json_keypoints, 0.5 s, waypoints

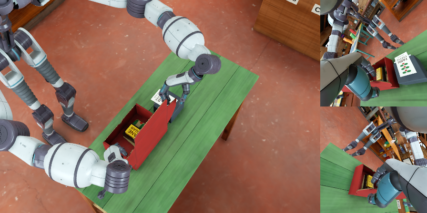R 835 -172 236, 16 39 -91, -93 37 -1, 35, tips 21 30 153, 30 86 154, 6 86 154. L 834 183 236, 16 -38 -91, 92 39 0, 35, tips 21 -30 153, 30 -86 155, 6 -86 155. Base. Camera 1234 -491 1565, -28 40 -87, 81 58 0
{"right": {"points": [815.8, -218.5, 345.1, 860.8, -182.2, 236.4, 809.5, -161.8, 236.0], "thumb": [21.3, 30.3, 152.9], "index": [29.8, 85.7, 154.5], "middle": [5.7, 86.0, 154.3]}, "left": {"points": [814.8, 228.2, 345.6, 859.5, 193.3, 236.3, 808.8, 171.9, 236.2], "thumb": [21.4, -30.3, 153.2], "index": [30.1, -85.7, 154.6], "middle": [5.8, -85.7, 154.6]}, "base": [0.0, 0.0, 0.000]}

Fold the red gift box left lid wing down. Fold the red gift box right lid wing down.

{"right": {"points": [816.9, -217.0, 342.2, 862.0, -180.5, 233.6, 810.5, -160.1, 233.1], "thumb": [21.4, 30.0, 153.0], "middle": [5.7, 85.6, 154.3]}, "left": {"points": [815.1, 226.5, 342.5, 860.3, 191.9, 233.3, 809.5, 170.4, 233.1], "thumb": [21.8, -30.1, 153.7], "index": [30.1, -86.1, 154.6]}}
